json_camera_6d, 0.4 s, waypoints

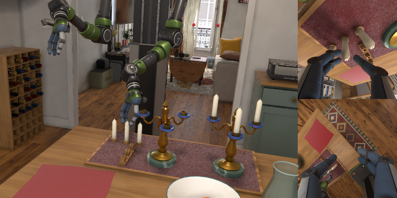R -423 -216 1343, -18 98 -3, -64 -9 77, 51, tips 0 -35 145, 12 33 146, -12 33 146. L -97 105 1371, -22 97 2, 63 16 -76, 27, tips 0 23 146, 12 -22 147, -12 -21 147. Base. Camera 632, 6 -95 -30
{"right": {"position": [-0.423, -0.216, 1.343], "rotation": [-0.751, -0.156, -0.642, -0.636, -0.094, 0.766], "gripper": 0.051, "thumb": [0.000, -0.035, 0.145], "index": [0.012, 0.033, 0.146], "middle": [-0.012, 0.033, 0.146]}, "left": {"position": [-0.097, 0.105, 1.371], "rotation": [0.745, 0.160, 0.647, 0.628, 0.157, -0.762], "gripper": 0.027, "thumb": [0.000, 0.023, 0.146], "index": [0.012, -0.022, 0.147], "middle": [-0.012, -0.021, 0.147]}, "base": [0.000, 0.000, 0.000]}

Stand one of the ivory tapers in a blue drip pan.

{"right": {"position": [-0.423, -0.215, 1.343], "rotation": [-0.751, -0.156, -0.642, -0.636, -0.093, 0.766], "gripper": 0.051, "thumb": [0.000, -0.035, 0.145], "index": [0.012, 0.033, 0.146], "middle": [-0.012, 0.033, 0.146]}, "left": {"position": [-0.097, 0.122, 1.377], "rotation": [0.746, 0.162, 0.646, 0.627, 0.157, -0.763], "gripper": 0.012, "thumb": [0.000, 0.015, 0.146], "index": [0.012, -0.014, 0.147], "middle": [-0.012, -0.013, 0.147]}, "base": [0.000, 0.000, 0.000]}
